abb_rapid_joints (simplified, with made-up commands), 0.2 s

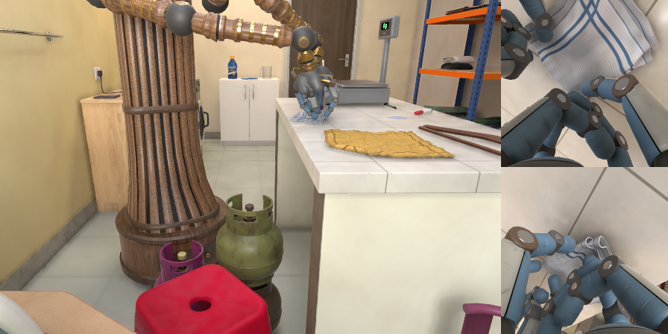R joints -25 73 -80 38 88 -67 -172, 647 431 861, -11 37 -92, -66 -72 -21, 19, tips 0 -29 176, -26 0 110, 0 10 179, 16 0 142. L joints -15 95 121 119 -57 -73 -69, 577 494 861, 38 -7 -92, -66 -72 -21, 20, tips 0 8 175, -26 0 111, 0 -32 179, 16 0 142. Torso joints 338. Camera 1688 -356 1072, -86 41 -31, 44 90 0
T_ROB_R: MoveAbsJ [-25.3,73.0,-80.0,37.9,88.4,-66.5,-171.6], v10, fine, tool0;
T_ROB_R: g_MoveTo 19.5;
T_ROB_R: Set_thumb [0.0,-29.1,176.3];
T_ROB_R: Set_index [-26.0,0.0,110.4];
T_ROB_R: Set_middle [0.1,10.0,179.3];
T_ROB_R: Set_ring [16.5,0.2,142.2];
T_ROB_L: MoveAbsJ [-15.3,94.7,120.5,119.4,-56.7,-73.2,-68.7], v10, fine, tool0;
T_ROB_L: g_MoveTo 20.1;
T_ROB_L: Set_thumb [0.0,7.6,174.9];
T_ROB_L: Set_index [-26.2,0.0,110.7];
T_ROB_L: Set_middle [0.1,-32.1,178.8];
T_ROB_L: Set_ring [16.3,0.0,142.3];
Set_torso [337.7];

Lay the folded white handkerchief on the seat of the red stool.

T_ROB_R: MoveAbsJ [-24.6,74.2,-79.6,39.4,88.0,-67.8,-170.1], v150, fine, tool0;
T_ROB_R: g_MoveTo 17.5;
T_ROB_R: Set_thumb [0.0,-27.7,175.4];
T_ROB_R: Set_index [-25.4,0.0,113.4];
T_ROB_R: Set_middle [0.2,9.9,179.3];
T_ROB_R: Set_ring [23.3,0.2,133.3];
T_ROB_L: MoveAbsJ [-15.6,96.0,118.4,120.0,-59.0,-74.0,-67.7], v150, fine, tool0;
T_ROB_L: g_MoveTo 20.2;
T_ROB_L: Set_thumb [0.0,8.1,175.0];
T_ROB_L: Set_index [-26.1,0.0,114.1];
T_ROB_L: Set_middle [0.1,-31.9,178.6];
T_ROB_L: Set_ring [22.4,0.0,134.0];
